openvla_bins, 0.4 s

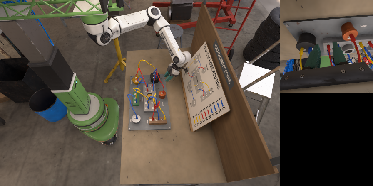R 209 -118 1250, -41 56 72, 15 82 -55, 34. Base. Camera 1125, -7 -55 -84

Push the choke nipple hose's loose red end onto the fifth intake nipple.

144 101 78 130 139 121 92 128 128 128
